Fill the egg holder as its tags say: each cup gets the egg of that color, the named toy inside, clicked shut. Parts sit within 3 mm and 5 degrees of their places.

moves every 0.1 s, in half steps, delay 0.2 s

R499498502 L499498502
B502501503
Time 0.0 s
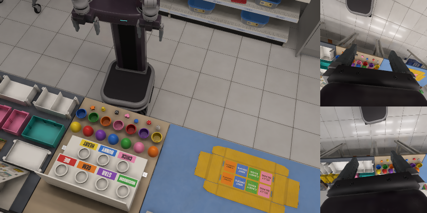C561 R420764505501600499598499480094e405673564 L497764496500600501598500481094e494671555

B509504509
R500500500 L500500500 B517508519
B526513528
B534518538
B542521546
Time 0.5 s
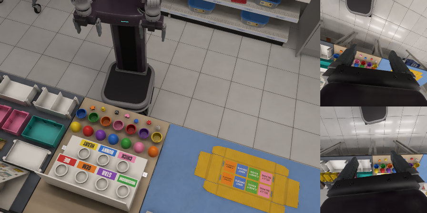C561 R424764500501600499599499484094e407673559 L501764494500600500599500485094e495671553

B548525553
B553528559
B557531564
B560532568
B563534571
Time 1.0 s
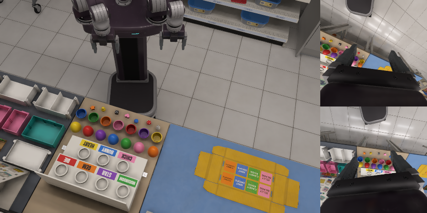C561 R449764470501600500600499503094e420673528 L526764479500600500600500503094e509671537

B563535571
B562534570
B561533569
B558531566
B554529561
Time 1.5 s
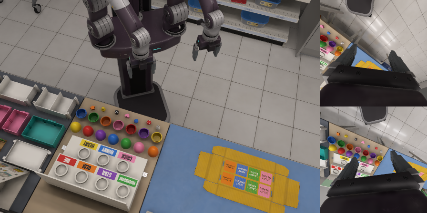C561 R493764439501600500596499528094e449673488 L565764467499600501596500528094e533671519

B549526554
B543522548
B536518540
B528514531
B519510521
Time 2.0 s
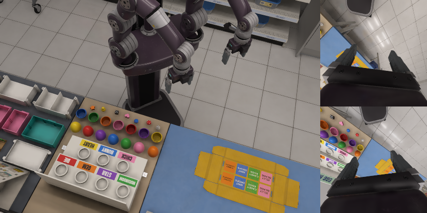C561 R532764423500600500588499547094e481673462 L597765465499600500588501547094e555671510

B511505512
hold
hold
hold
hold
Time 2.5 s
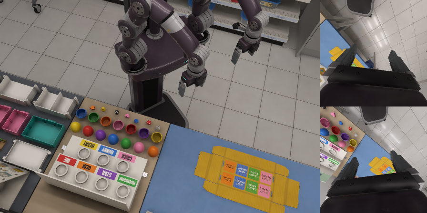C561 R543764420501600500586499551094e492673454 L606764466499600500585501552094e563671508

hold
hold
hold
hold
hold
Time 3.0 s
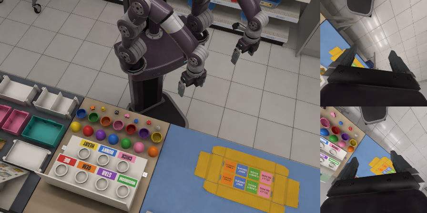C561 R543764420501600500586499551094e492673454 L605764466499600500586501552094e564671507

hold
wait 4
R497490501e500492500 L497490501e500492500
R497474501e500476500 L497474501e500476500
R500458500e500460500 L497458501e500460500
R500448500e499454502 L499448502e499454502
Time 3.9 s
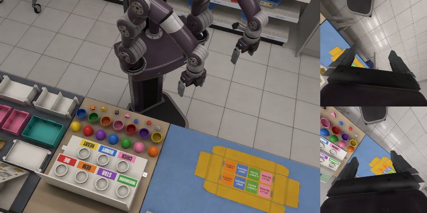C561 R543764420501600500586499551094e492673454 L605764466499600500586500552094e563671507

R497444501e497454503 L499444502e497454503
R497450501e497456501 L498450499e499456502
R497460501e503458499 L498460499e503458499
R500474500e506464496 L498474499e506464496
R500490500
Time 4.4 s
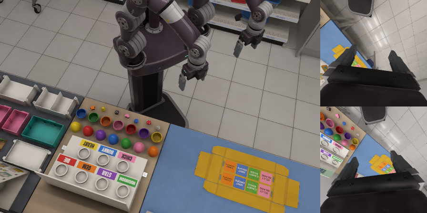C561 R543751420501600500586499551094e491661455 L605751466499600500586500552094e563660508

hold
hold
R497496501
hold
R494504500500502500460
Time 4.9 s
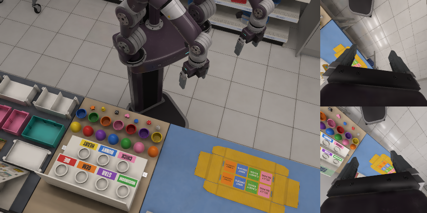C561 R543748420501600500586499551094e492657454 L605748466499600500586500552094e563655507

R485518499500504500460 L499498502
R472540496500506500460
R456566492500510500486
R442584489500516500500
R437592487500518500500
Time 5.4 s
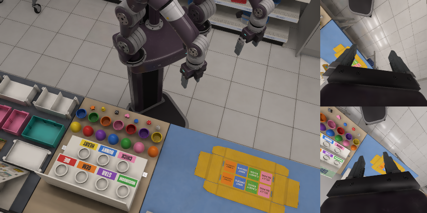C561 R540752420501600500587499549045e492657453 L605748466499600500586501552094e563655507

R437594487500516500500
R436594489498516499500
R436594489498518499500
R438594489498518499500
R438594487497516501500
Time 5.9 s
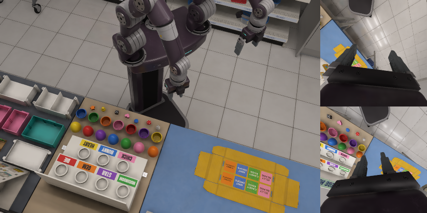C561 R525777416501600501593499536040e497662444 L605748466499600500586501552094e563655507

R437594487497516501500
R438592487498518499500
R438594487498518499500e488580436 Le500498500
R440596490497518501500e471590463 Le500496500
R444602500498518499500e463600486 Le500496500
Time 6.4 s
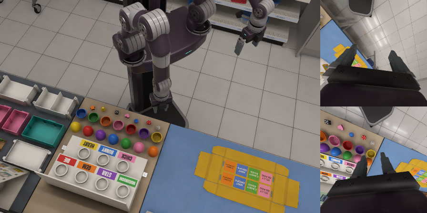C561 R509802413501600501598499521040e501677425 L605748466499600500586501552094e563655507

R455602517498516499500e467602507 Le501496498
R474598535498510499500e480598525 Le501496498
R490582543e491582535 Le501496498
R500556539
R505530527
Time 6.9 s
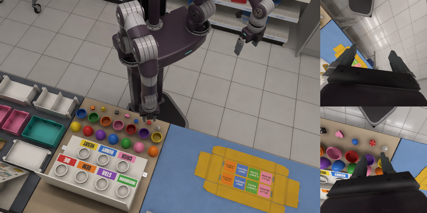C561 R496829414500600501600500507040e493702423 L605748466499600500586500552094e564654507

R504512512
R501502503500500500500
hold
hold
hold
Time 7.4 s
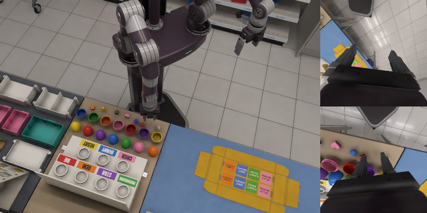C561 R497837420500600500600500507040e494711427 L605748466499600500586500552094e564654507

R494500498500496500493e500500489
R491500496501492498500e500500477 Le501498498
R483500494501482498500e493500474
R477502493501474498500e485502473 Le500502500
R470502489498468499500e477502476
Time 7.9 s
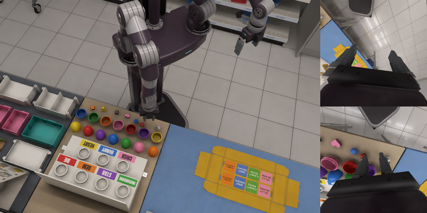C561 R496837419500600501599500511033e494711425 L605748466499600500586500552094e564654507

R468504488498466499500e474506477
R469510486498466499500e476512474
R475522488500470500500e479524471
R484540492500482500500e490540475 Le497506501
R494550498
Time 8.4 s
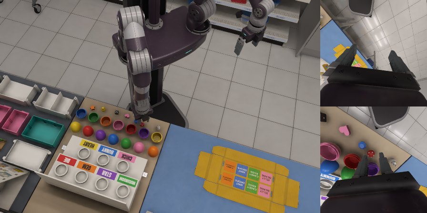C561 R488840416501600500592499539033e488712418 L605748466499600500586501552094e564653507

R499540502
R501522503
hold
R499500502
hold
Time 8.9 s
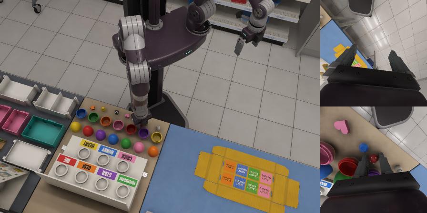C561 R486849416501600501590499544033e486722413 L605748465499600500586500552094e564654507

R500498500500500500483
hold
hold
R499500502
R499496502
R499484502
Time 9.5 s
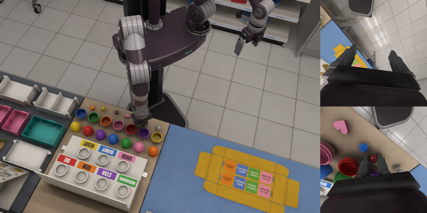C561 R487849416501600501590499544025e487722413 L605748466499600500586500552094e564654507

R495468502
R481444504500498500500
R463432507500494500500
R434450511500490500500
R409480515500486500500e410480511
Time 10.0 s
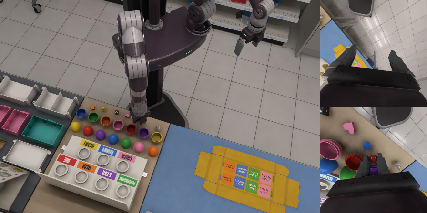C561 R484840416501600500589499545025e485715415 L605748465499600500586500552094e564654507

R394496515499484502500e395496505 Le500500500
R392498515500484504500
R392498515500484504500
R394498515501484503500
R395500518501484503500
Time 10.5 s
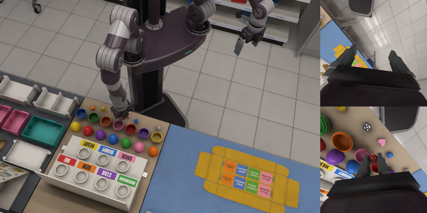C561 R459836420502600500583499556025e461709418 L605748465499600500586501552094e564654507

R394500513499484502500
R397498512499484502500
R401498512501486503500
R422498509501488503500
R447496504
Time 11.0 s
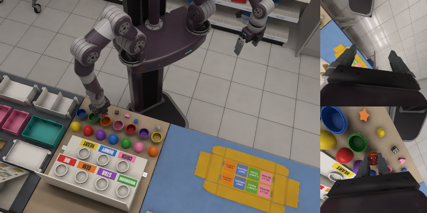C561 R432836425501600500574499568025e437709427 L605748466499600500586501552094e564654507

R474496501499496502500
R491498501
hold
hold
hold
